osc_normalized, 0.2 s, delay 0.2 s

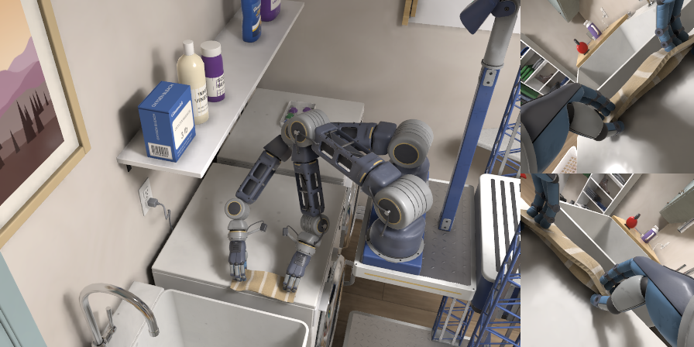R 650 178 18, -20 20 -96, -12 97 23, 19, tips 13 24 104, 18 55 105, 4 55 105, -10 53 102. L 500 173 16, 18 21 -96, -4 -97 -22, 21, tips 13 -23 104, 17 -56 105, 4 -56 106, -11 -54 102. Camera 259 1223 1377, 23 -73 -64, -96 -29 -1

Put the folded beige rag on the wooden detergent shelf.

[0.002, 0.005, 0.002, 0.049, 0.000, -0.005, 1.00, 0.000, 0.012, 0.001, 0.000, -0.021, 0.000, 0.000, -0.015, 0.001, 0.000, -0.020, -0.005, -0.001, 0.006, -0.001, 0.045, -0.001, 0.001, 0.81, 0.000, -0.006, 0.000, 0.000, 0.019, 0.000, 0.000, 0.017, -0.005, 0.000, 0.020, 0.000]
